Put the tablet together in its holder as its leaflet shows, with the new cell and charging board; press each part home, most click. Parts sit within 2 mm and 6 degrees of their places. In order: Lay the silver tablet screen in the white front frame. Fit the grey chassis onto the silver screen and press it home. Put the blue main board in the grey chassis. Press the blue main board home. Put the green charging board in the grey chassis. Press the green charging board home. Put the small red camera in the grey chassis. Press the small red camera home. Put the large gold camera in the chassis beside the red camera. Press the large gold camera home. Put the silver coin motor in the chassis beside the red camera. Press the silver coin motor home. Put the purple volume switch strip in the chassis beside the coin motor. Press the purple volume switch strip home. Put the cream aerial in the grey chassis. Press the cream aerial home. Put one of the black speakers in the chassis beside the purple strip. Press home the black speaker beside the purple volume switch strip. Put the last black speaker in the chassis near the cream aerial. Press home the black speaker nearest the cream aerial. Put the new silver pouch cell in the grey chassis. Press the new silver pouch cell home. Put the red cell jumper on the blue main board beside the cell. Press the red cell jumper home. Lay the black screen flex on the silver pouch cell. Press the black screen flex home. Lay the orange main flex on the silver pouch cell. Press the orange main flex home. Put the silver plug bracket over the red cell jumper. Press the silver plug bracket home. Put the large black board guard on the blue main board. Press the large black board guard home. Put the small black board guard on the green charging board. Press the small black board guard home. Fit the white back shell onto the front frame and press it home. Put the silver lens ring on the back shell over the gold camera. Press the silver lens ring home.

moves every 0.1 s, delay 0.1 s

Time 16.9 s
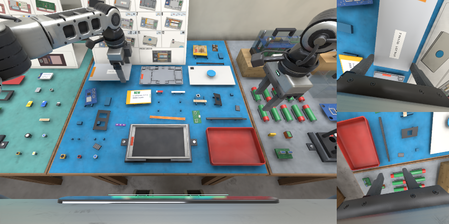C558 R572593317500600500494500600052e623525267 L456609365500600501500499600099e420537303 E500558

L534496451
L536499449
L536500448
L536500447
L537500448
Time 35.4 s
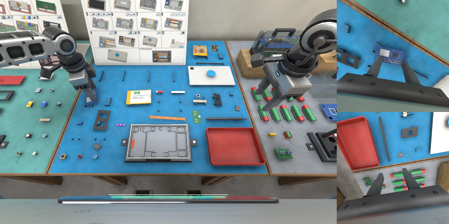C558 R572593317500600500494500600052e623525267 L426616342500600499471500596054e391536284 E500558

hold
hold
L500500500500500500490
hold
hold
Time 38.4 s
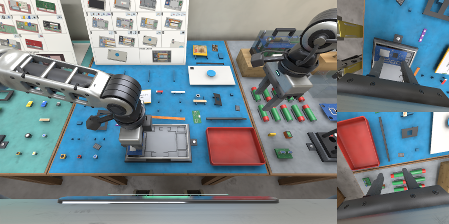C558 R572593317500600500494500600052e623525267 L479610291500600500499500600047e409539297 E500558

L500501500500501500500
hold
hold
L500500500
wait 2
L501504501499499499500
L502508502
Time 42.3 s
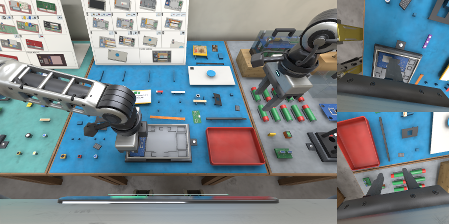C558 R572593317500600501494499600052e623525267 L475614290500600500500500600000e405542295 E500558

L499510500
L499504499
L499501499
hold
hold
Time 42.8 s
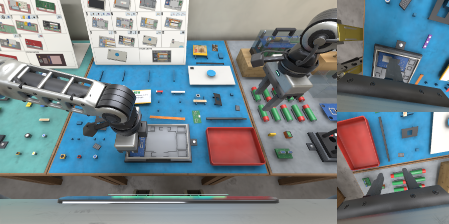C558 R572593317500600500494500600052e623525267 L475614289500600500499500600000e405542294 E500558

hold
hold
R487504500 L500498500
R472509500 L499493500
R456514500 L497483501500498500500e495488500
R445517500 L492476502500494500517e490483497
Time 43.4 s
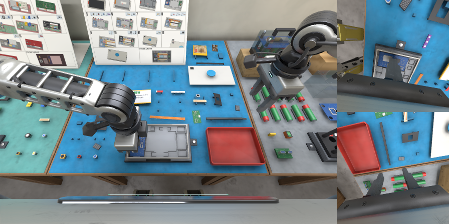C558 R565596317500600500494500600052e618526275 L475612289500600499499501600000e404539294 E500558

R439518499 L478476506500484500500
R439518499e457509544 L462481509500474500500
R443517499500500500500e457509538 L454486510500468500500
R452514500e462509529 L453490510500466500500
R467511500 L453492511500466500500
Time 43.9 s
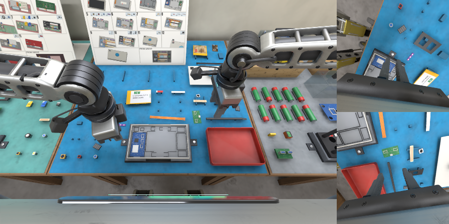C558 R533605316501600500494500600052e597531296 L458601293500600500459500591017e386532279 E500558

R479506500 L453492512500466501500
R489503500 L453492511500466501500
R496501501 L453491511501467501500
L452491511500467500500
R500500500 L453492511500467500500
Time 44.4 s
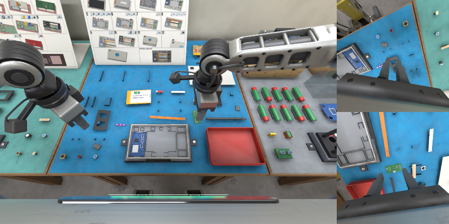C558 R525608317500600500494500600052e592532299 L432597299500600500413500549017e374529255 E500558

L458493510500470501500
L465494509500475501500
L474495507500482500500
L483497504500488500500
L492499502500494501500
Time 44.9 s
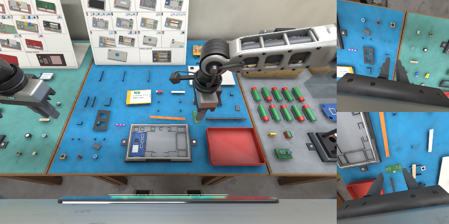C558 R525608316500600500494500600052e592532299 L413593303500600500400500504017e371527245 E500558

hold
hold
hold
R500509501
R500518502
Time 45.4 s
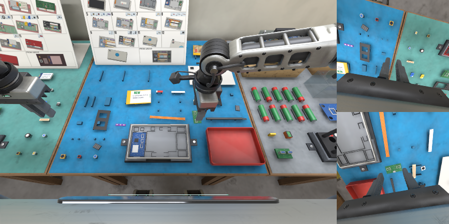C558 R525608317500600500494500600052e592533299 L412593304499600500400499501017e371527245 E500558

R500520501499500500500 L500500500
R500518500
R500513499
R500508500
R500504500
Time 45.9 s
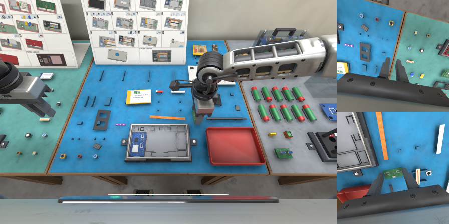C558 R525617317500600499494501600052e590538299 L412593304499600500400499501017e371527245 E500558

R500503500
hold
R500501500500500500492
hold
hold
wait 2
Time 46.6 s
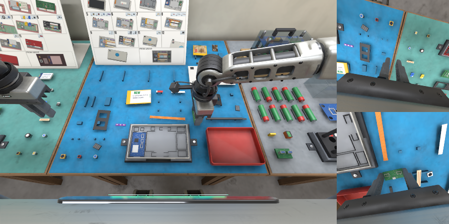C558 R525618317500600500494500600052e590538299 L412593304499600500400499501017e371527245 E500558

hold
R500501500500500500496
R500501500500500500495
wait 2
R500498500
R500493499
R500484499
R498478497
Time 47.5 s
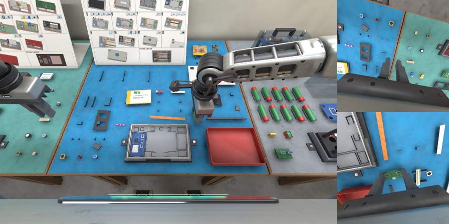C558 R525614317500600500494500600047e591536299 L412593304499600500400499501017e371527245 E500558

R490477485500501500500
R482481471500502500500
R476488461500502500500
R474496458500502500500e479501510
R477502462499502500500
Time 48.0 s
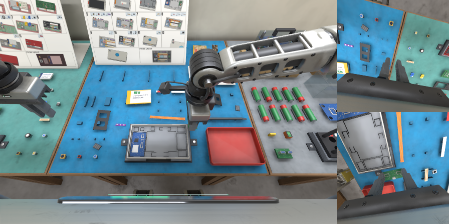C558 R516606301500600500497500600047e586534302 L412593304499600500400499501017e371527245 E500558

R481505470499502500500
R489508480
R495510491
R498507497
R499504499
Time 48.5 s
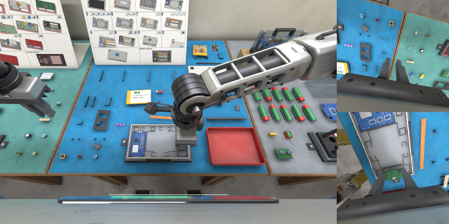C558 R510610292500600499499501600047e579538304 L412593304499600500400499501017e371527245 E500558

hold
hold
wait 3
R500504501500500501500
R500508501499500503500
R500508500
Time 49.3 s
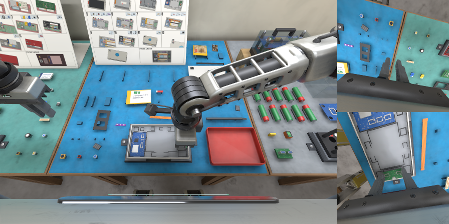C558 R510612292498600499499501600047e580539303 L412593304499600500400499501017e371527245 E500558

R500505500
R499503500
hold
R500501502
R500500503
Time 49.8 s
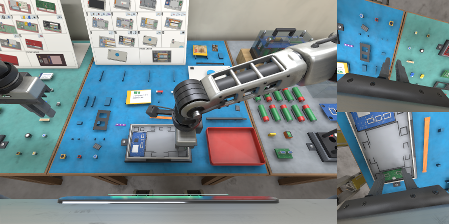C558 R510614292497600499499501600047e580540303 L412593304499600500400499501017e371527245 E500558

R502500501501500500500
R503501500502500500500
R502501500501500498500
R500501500500500497500
R499501499
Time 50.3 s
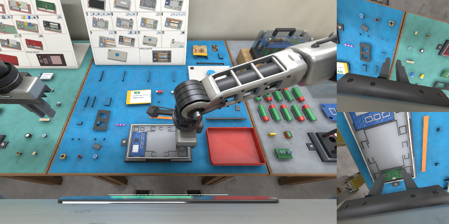C558 R510614293499600500499500600047e579540304 L412593304499600500400499501017e371527245 E500558

R499501499500500499510
R499501499500500500505
hold
hold
R500500500
R500497500
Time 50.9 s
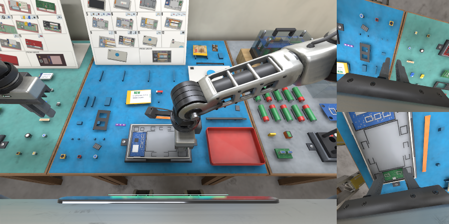C558 R510614292500600500499500600052e579540304 L412593304499600500400499501017e371527245 E500558

R500494500
hold
hold
hold
R500500500500500500474
hold
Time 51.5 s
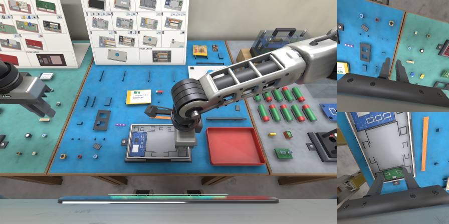C558 R510612292500600500499500600052e579539304 L412593304499600500400499501017e371527245 E500558

hold
hold
R500501500
R500502500
R500504500
R500504500
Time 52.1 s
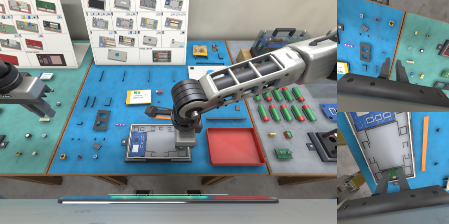C558 R510613292500600500499500600026e579540304 L412593304499600500400499501017e371527245 E500558

R500503500
hold
hold
R500499500 L500498500
R500493500e498490501 L500491500e500489499
R500483500e498481501 L500482500e500481499
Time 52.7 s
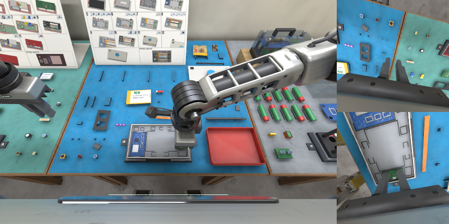C558 R510613292500600500499500600026e579539304 L412593303499600499400499501017e371526245 E500558

R500477500e500478500 L500477500e500479498
R500478500e500480500 L500479499500500500500e500480499
R500483500e499482500 L500483500e500481500
R500491500e498488500 L500490501e500486501
R500497500e499497499
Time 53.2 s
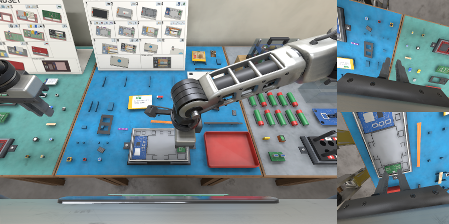C558 R510613292500600500499500600026e578538304 L412592304499600500400499501017e371526245 E500558

Re499501499
hold
hold
R509498506500494500500 L506506493
R519497513500487500532 L512514485
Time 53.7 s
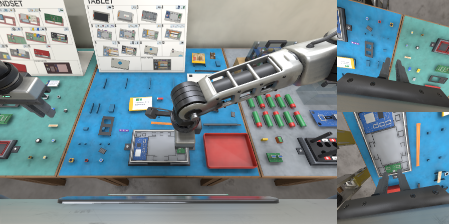C558 R510614292500600500498500600026e580539303 L412593303499600500400499501017e371527245 E500558

R531495520500479500500 L518522476
R539494525500472500500 L522528470
R544493528500469500500 L525531467500500499500
R545493529500468500500 L525531467
R546493529500467500500 L523528470
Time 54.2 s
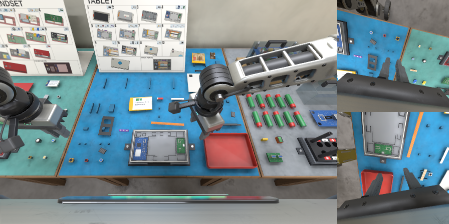C558 R529611305500600500454500589058e598531295 L424607289500600500400500501017e371530245 E500558

R545493529500467499500 L519523475
R545493529500467499500e524488480 L513515483
R545493529500467500500e521489480 L507509490
R545493529500468500500e516492483 L504505495
R544493528500468499500e514495485 L502503498
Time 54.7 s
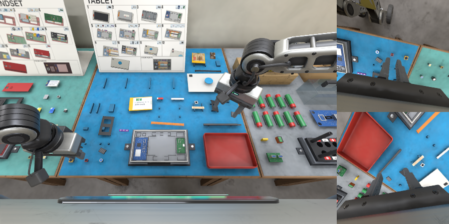C558 R554607321500600500412500547058e611525284 L431617279500600500400500501017e372533249 E500558

R539494525500471499500e510496488
R533495521500476500500
R523497515500482500500
R515497510501488500500 L500499500
R507499504
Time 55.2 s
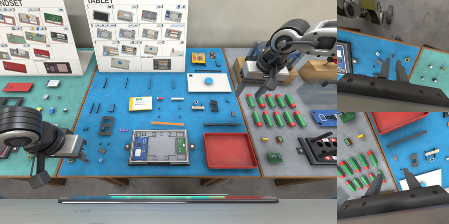C558 R571604332500600500400500505058e615524280 L431617279500600500400500501017e372533249 E500558

R502500501
R500500500500500499500
hold
L500502500500499500500
L500509500
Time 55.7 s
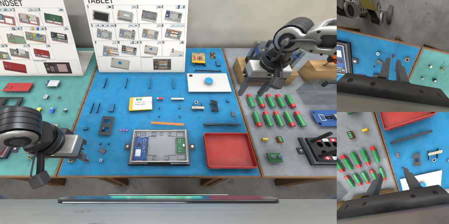C558 R572604333500600500400500502058e615524280 L431617278500600500400500501017e372533249 E500558

L500517500500499500500
L499519500
L500517500
L500513500
L500508500
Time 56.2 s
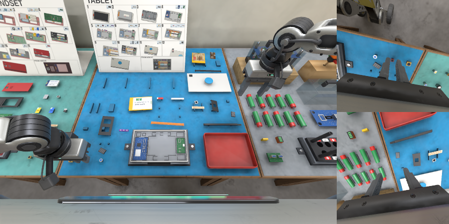C558 R572604333500600500400500502058e615524280 L431625279500600500400500499017e374536253 E500558

L500504501
L500502500
L500501500
hold
L500500500500500500490
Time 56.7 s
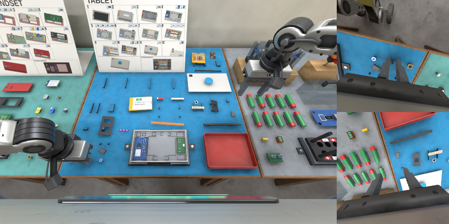C558 R572604333500600500400500502058e615524280 L431627279500600500400500499017e374536253 E500558

hold
hold
hold
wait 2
L500496500
L501492501
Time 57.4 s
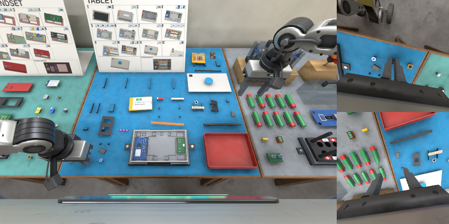C558 R572604333500600500400500502058e615524280 L431627279500600500400500499008e374536253 E500558

L504484502
L510478505
L526481513
L543489521
R500501501 L553495526
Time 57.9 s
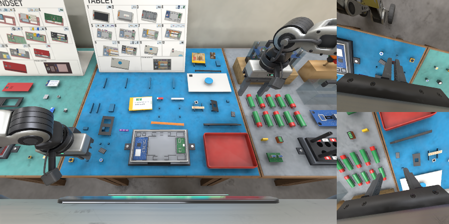C558 R572604333500600501400500502058e615524280 L439618283500600500400500500008e378537264 E500558

L555498527
L555499527e544512554
L554500526e547509547
L549502524
L541504519
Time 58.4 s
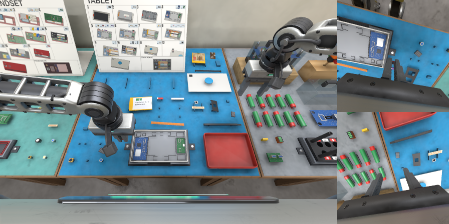C558 R572604333500600500400500502058e614524280 L468618297500600500400500499008e401545291 E500558

L526508512
L512510506
L504508502
L501504501
hold
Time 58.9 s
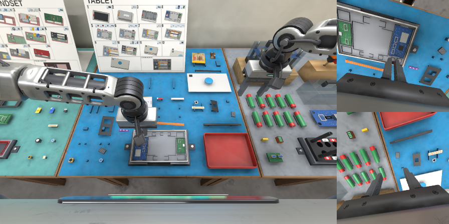C558 R572604333500600500400500502058e615524280 L478621302500600500400500499008e409548295 E500558

hold
hold
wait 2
L500505500
L500510500501500500500
L500509499
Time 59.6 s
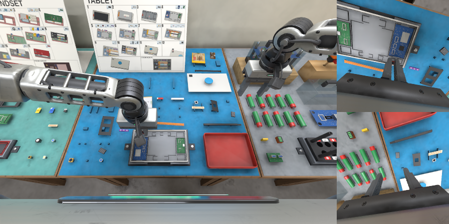C558 R572604333500600500400500502058e615524280 L478624302500600500400500499008e409549294 E500558

L500506500
L500504500
L500503500500500500505
hold
hold
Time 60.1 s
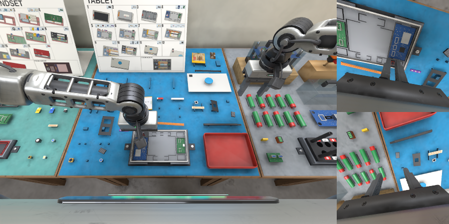C558 R572604333500600500400500502058e615524280 L478626302500600501400500499013e409550294 E500558

hold
L500500500
L500497500
L500494500
L500495500
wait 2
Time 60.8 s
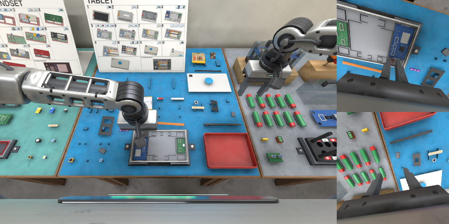C558 R572604333500600500400500502058e615524280 L478624302500600501400500499013e409549294 E500558

L500500500500500500487
hold
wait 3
L500501500
L500503500
L500505500
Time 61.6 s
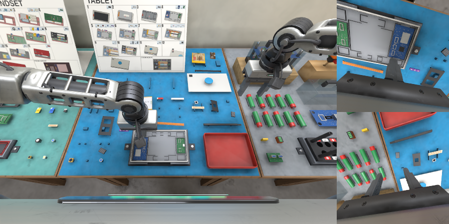C558 R572604333500600500400500502058e615524280 L478624302500600501400500499000e409550294 E500558

L500506500
L500507501499500500500
L500509501
hold
L500508501
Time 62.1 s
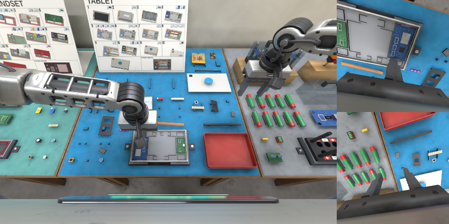C558 R572604333500600501400500502058e615524281 L478625302500600500400500500000e409550294 E500558

L500505501500500500500
L500502501
L500501501
hold
hold
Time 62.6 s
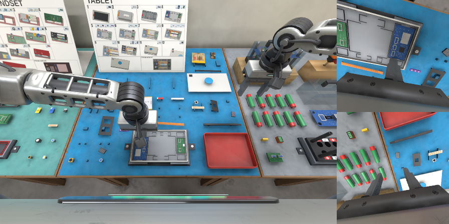C558 R572604333500600500400500502058e615524280 L478625302500600500400500500000e409550294 E500558

L500498501e500495502
L499494500
L496486498
L488481495500500500521
L472485490
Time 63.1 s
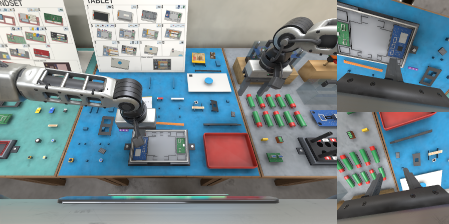C558 R572604333500600500400500502058e614524280 L476620301500600500400500500016e406546294 E500558

L457492484
L449497480
L447498479
L446499479e458483451
L446499479e462480446
